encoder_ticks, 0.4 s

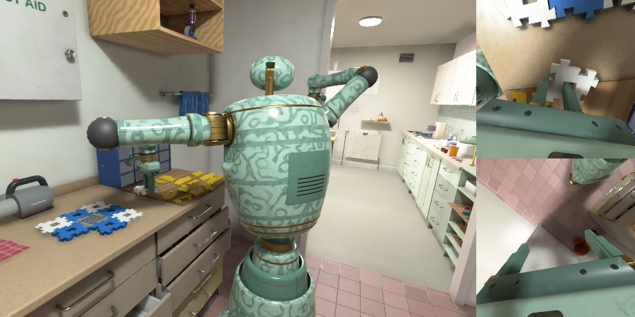R joints 35 137 -20 114 164 -99 33, 326 -467 328, 0 0 -100, 0 100 0, 110. L joints 88 89 -90 128 110 -94 -8, 365 397 61, -1 -1 -100, 97 26 -1, 27. Torso joints 235. Base. Camera -662 593 445, 83 -50 -24, -51 -86 4
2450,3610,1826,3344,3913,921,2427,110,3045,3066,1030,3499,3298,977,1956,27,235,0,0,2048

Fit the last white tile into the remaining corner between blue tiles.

2450,3610,1826,3344,3913,921,2427,110,3025,3226,1015,3511,3287,1039,1593,14,235,0,0,2048
